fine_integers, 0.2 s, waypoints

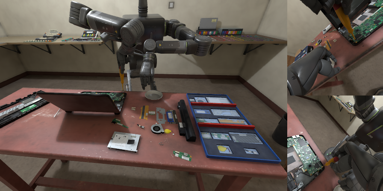R 458 -183 155, -2 -12 -99, -97 -23 5, 8, tips 15 30 124, 16 60 126, 7 45 63, -10 43 56, -22 41 51. L 450 -63 43, 0 0 -100, -94 33 0, 9, tips 15 -30 125, 15 -64 126, 6 -43 75, -10 -40 66, -21 -39 60. Base. Camera 1098 -164 399, -83 12 -54, 16 99 -2
45790,-18324,15550,23800,-18807,892,786,1501,2985,12447,1550,6036,12591,669,4506,6284,-1004,4323,5586,-2200,4149,5126,44976,-6255,4261,18124,-25628,9,924,1535,-2961,12470,1496,-6432,12583,626,-4339,7472,-974,-4015,6637,-2078,-3925,5966,0,0,0

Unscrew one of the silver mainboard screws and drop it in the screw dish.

45742,-18368,15572,23787,-18806,899,0,1573,3999,12202,1693,5090,12310,663,4511,6325,-1023,4253,5648,-2161,4150,5129,44967,-6267,4253,18125,-25634,10,927,1538,-2916,12432,1474,-6422,12581,609,-4351,7424,-983,-3946,6585,-2114,-3917,5896,-3,-12,-3
